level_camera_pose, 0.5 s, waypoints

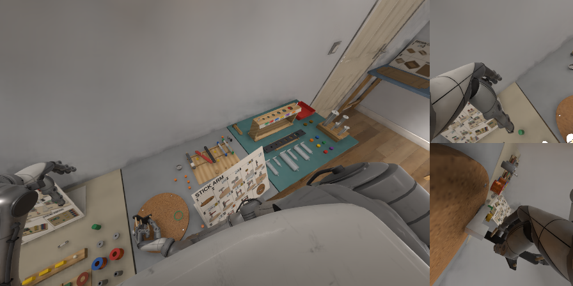R -318 751 113, -52 11 85, -85 -2 -52, 18, tips 15 31 134, 26 65 135, 6 65 135, -12 46 60. L -506 476 189, 0 100 0, 40 0 -91, 104, tips 9 10 133, 25 -112 135, 6 -113 135, -11 -113 131. Base. Head -24 52. Camera 851, 0 79 61, 100 0 0
R420688278448511585415498448018t500500500i500500500m500500500r500500500 L373619297500600500540500409104t500500500i500500500m500500500r500500500 B500500500 E500500

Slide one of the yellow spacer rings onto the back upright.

R420688278448511585415498448039t499491500i500512500m500513499r501497508 L374619297
